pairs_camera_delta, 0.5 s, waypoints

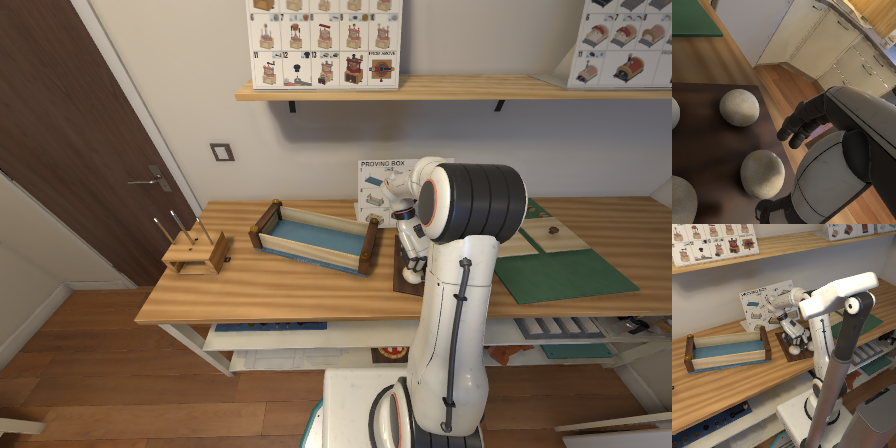R 280 142 793, 1 73 69, 52 58 -63, 86, tips 21 13 176, 34 120 178, 9 120 178, -14 57 94, -30 55 85. Base. Head 0 44. Camera 1615, 0 -72 -69

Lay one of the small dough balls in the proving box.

position x=+4 y=+35 z=+32 rotation rx=+0.0 ry=+0.4 rz=+0.3 grip=+1 middle middle_x=+0 middle_y=+0 middle_z=+0 ring ring_x=+0 ring_y=+0 ring_z=+0 little little_x=+0 little_y=+0 little_z=+0 | base forward=+0 left=+0 turn_left=+0.0
